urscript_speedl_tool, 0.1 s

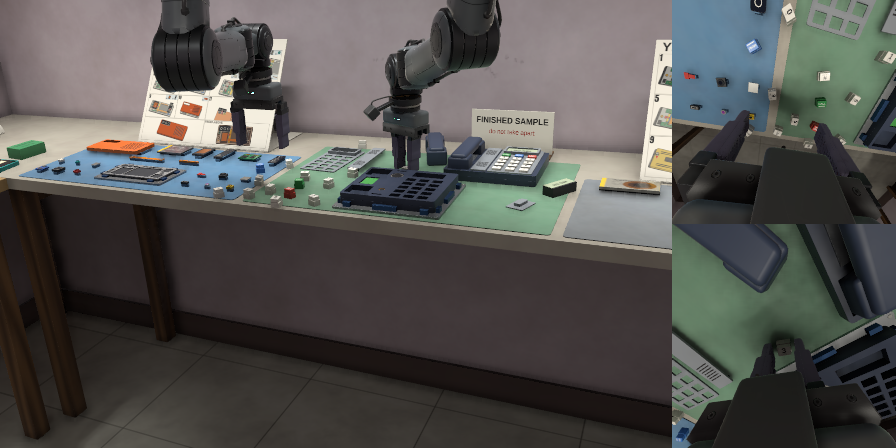R 129 472 1496, 0 100 0, 66 0 -75, 30. L -181 393 1469, 0 100 0, 91 0 -42, 94. Base. Camera 494, -2 38 93, 100 6 0

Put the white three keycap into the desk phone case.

speedl(in_tool([0.000, 0.000, 0.000, 0.00, 0.00, 0.00]), a=5) # right
rq_move(220) # right
speedl(in_tool([0.000, 0.000, 0.000, 0.00, 0.00, 0.00]), a=5) # left
rq_move(0) # left
set_base([0.000, 0.000, 0.00])
